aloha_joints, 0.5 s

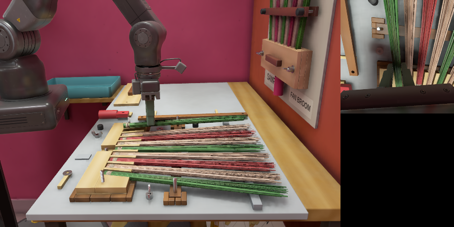R joints 22 48 97 -1 37 -21, 453 -229 66, -2 0 -100, -1 -100 0, 18. Torso joints 508. Base. Camera 406 -969 349, 13 93 -34, 99 -15 -4
[0.380, 0.839, 1.687, -0.009, 0.640, -0.364, 0.16, 0.508, 0.000, 0.000, 0.000]

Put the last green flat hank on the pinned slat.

[0.377, 0.866, 1.683, -0.016, 0.622, -0.356, 0.00, 0.508, 0.000, 0.000, 0.000]
